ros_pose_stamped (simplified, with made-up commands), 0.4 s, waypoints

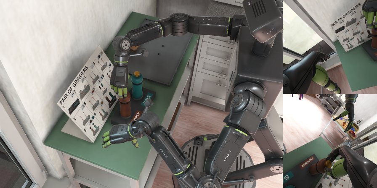R 542 100 992, 1 -1 -100, -14 99 -1, 21, tips 14 29 124, 24 64 125, 6 64 125, -9 40 66, -21 39 59. L 475 370 1024, 0 0 -100, -100 0 0, 96, tips 15 12 123, 21 -106 124, 4 -106 125, -13 -107 122, -28 -104 102. Base. Camera 260 935 2085, 15 -60 -78, -97 -23 0
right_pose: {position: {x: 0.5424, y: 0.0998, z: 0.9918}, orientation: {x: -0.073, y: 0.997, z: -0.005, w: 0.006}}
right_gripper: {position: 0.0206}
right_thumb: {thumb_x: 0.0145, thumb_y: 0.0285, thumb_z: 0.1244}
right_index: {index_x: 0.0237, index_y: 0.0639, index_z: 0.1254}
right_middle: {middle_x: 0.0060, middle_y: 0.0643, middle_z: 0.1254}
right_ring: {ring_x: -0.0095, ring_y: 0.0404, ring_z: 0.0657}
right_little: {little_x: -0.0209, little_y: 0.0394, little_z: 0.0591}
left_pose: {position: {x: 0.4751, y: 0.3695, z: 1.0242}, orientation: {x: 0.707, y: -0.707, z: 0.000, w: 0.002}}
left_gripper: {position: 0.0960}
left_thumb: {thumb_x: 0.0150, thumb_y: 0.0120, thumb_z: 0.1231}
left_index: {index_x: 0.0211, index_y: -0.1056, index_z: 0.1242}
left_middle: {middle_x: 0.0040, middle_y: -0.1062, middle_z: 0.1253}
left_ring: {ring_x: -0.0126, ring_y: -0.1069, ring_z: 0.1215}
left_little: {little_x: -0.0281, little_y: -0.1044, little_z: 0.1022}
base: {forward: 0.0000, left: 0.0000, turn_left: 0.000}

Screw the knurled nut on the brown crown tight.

right_pose: {position: {x: 0.5418, y: 0.0978, z: 0.9921}, orientation: {x: 0.210, y: 0.978, z: -0.008, w: 0.009}}
right_gripper: {position: 0.0045}
right_thumb: {thumb_x: 0.0166, thumb_y: 0.0408, thumb_z: 0.1208}
right_index: {index_x: 0.0229, index_y: 0.0567, index_z: 0.1233}
right_middle: {middle_x: 0.0060, middle_y: 0.0583, middle_z: 0.1224}
right_ring: {ring_x: -0.0095, ring_y: 0.0404, ring_z: 0.0615}
right_little: {little_x: -0.0200, little_y: 0.0394, little_z: 0.0550}
left_pose: {position: {x: 0.4750, y: 0.3692, z: 1.0244}, orientation: {x: 0.707, y: -0.707, z: 0.000, w: 0.001}}
base: {forward: 0.0002, left: 0.0008, turn_left: 0.000}
